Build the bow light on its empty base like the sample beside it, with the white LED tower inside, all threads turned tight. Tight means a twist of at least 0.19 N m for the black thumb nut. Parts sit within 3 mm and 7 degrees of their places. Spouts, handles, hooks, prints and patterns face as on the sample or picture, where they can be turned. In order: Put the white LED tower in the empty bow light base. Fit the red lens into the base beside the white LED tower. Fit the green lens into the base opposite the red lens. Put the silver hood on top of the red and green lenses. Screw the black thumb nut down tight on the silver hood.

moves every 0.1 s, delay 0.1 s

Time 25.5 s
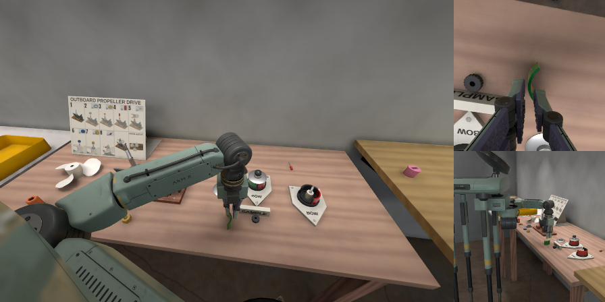C538 R504619327500600500400500496010e427566279

hold
R500508500500499500514
R500517500
R500521500
R500520500
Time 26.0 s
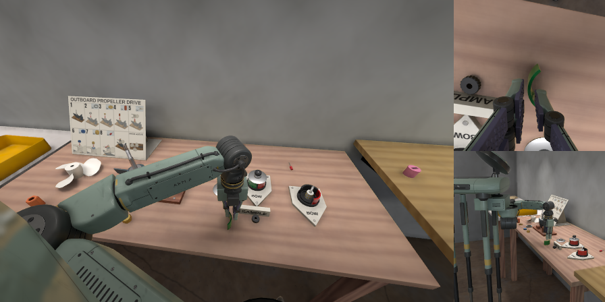C538 R504622327500600500400500495015e427568279

R500515500
R500508500e500502500
Re499499499
hold
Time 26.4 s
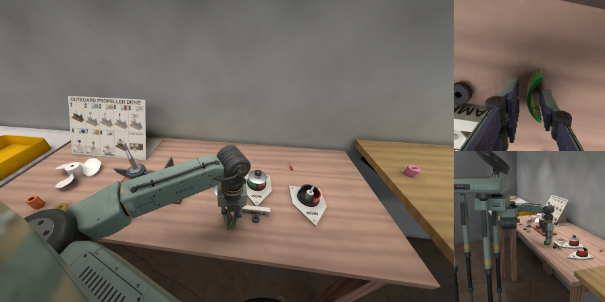C538 R504628327500600500400500495024e427571280

hold
hold
R500500500500500500476
hold
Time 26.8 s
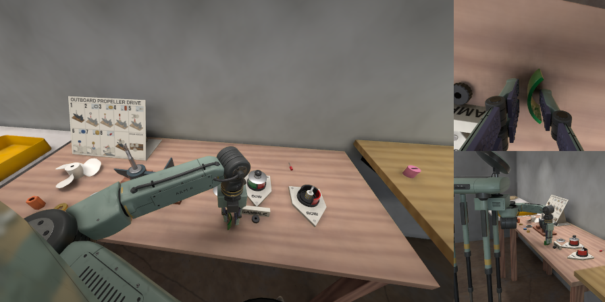C538 R504629327500600500400500495024e427571279

hold
hold
hold
hold
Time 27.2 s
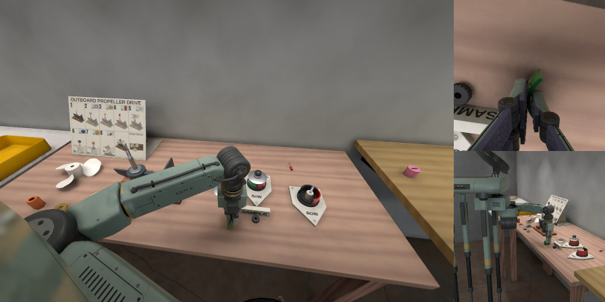C538 R504629327500600500400500495004e427571279

hold
hold
hold
hold
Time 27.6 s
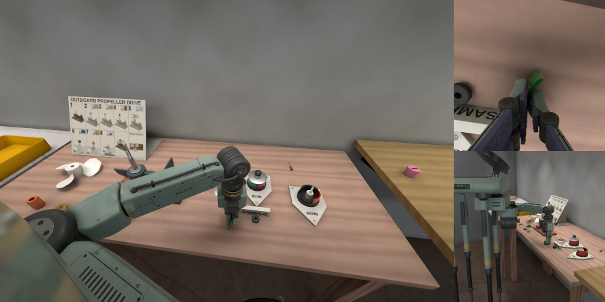C538 R504629327500600500400500495004e427571279

R500498500
R501490501500499500500
R503480501500495500500
R512472503500483500500e508480511
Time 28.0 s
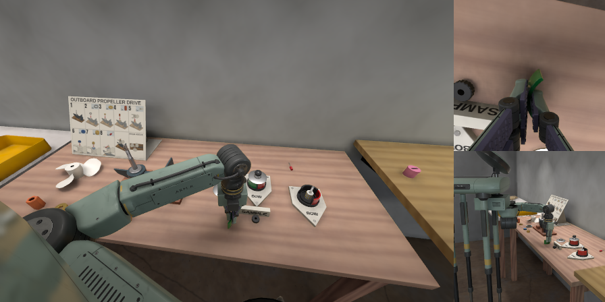C538 R504626327500600500400500493004e427571280

R521471506500470500500e513472518
R527476508499462500500e518469523
R528485508499459500500e520474524
R529491509500457499500e521476522
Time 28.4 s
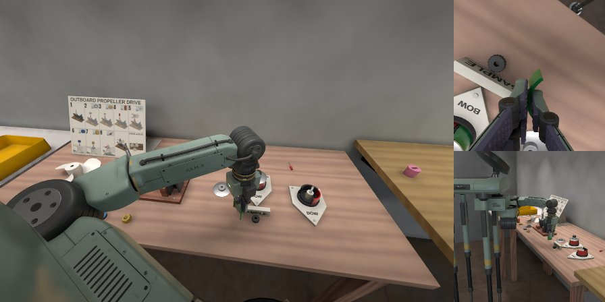C538 R513615329499600500413499451004e432560286

R529496508501457499500e521477519
R529498508501457500500
R529499508500457500500e521495524
R529499509500457499500e521499524
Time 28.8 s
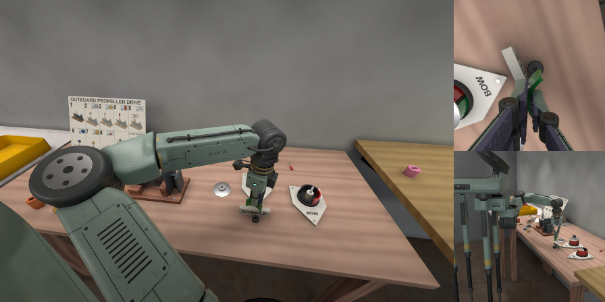C538 R525613333499600500458500409004e441550296

R529500509500457499500e521503524
R529500508500457500500e523502524
R529500508500457500500
R529500509501457500500e523501520
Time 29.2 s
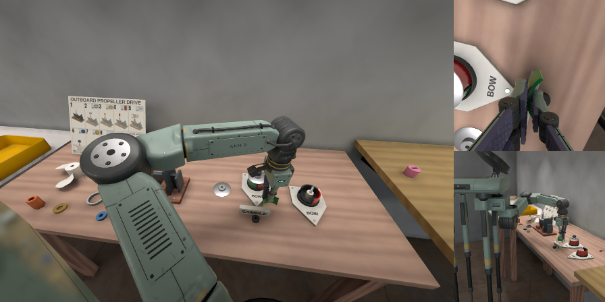C538 R538613337500600499521499402004e451550306

R528500508501458500500e524503519
R529500508500458500500
R529500508500457500500e525503518
R529500508501456499500e525505517
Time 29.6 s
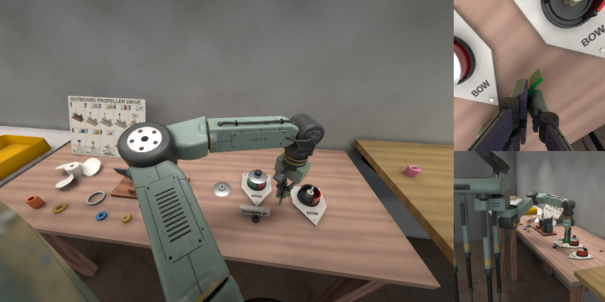C538 R550613340499600499574500432004e462549315

R529500508501456499500e526497513
R529500508500458500500e526500513
R529500508500458500500e527505514
R527500508500459500500e526501511
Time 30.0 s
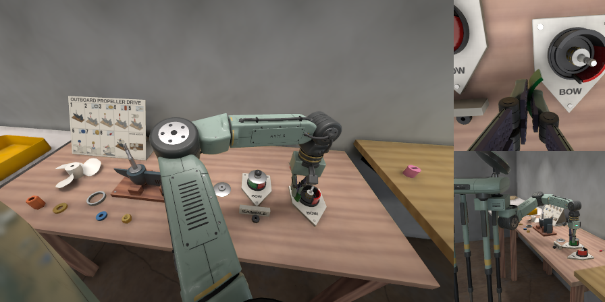C538 R563613344500600499599500489004e473550321

R524500507501463500500e523493506
R519500505501472499500
R511501503500483499500
R505500502500491500500
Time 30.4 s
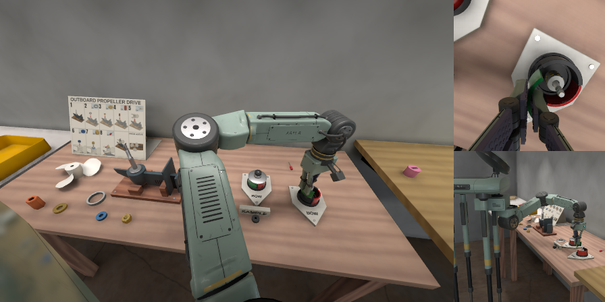C538 R572613346500600500593500536004e483549325

R502500501500497500500
hold
hold
R499505499500499500500
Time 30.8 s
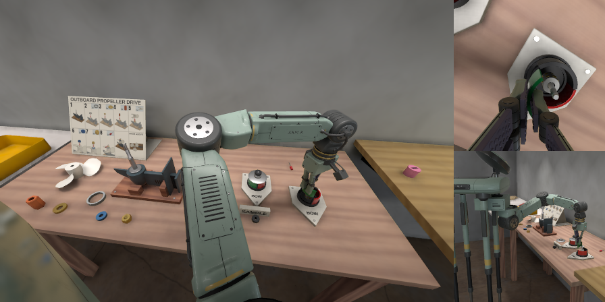C538 R573613347500600500591500541004e485549325

R500509499
R500513499500499500500
R500515500
R500517500
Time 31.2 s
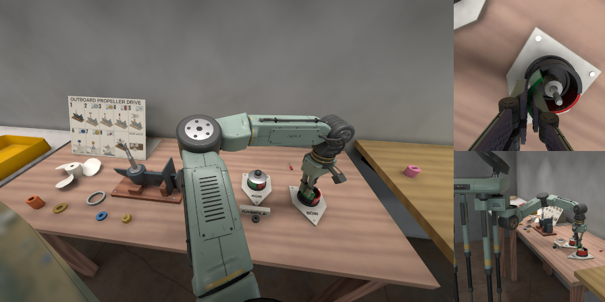C538 R573617347500600500591500542004e485551326

R500517500e500506502
R500513500e501502501
R500507500
R500503500
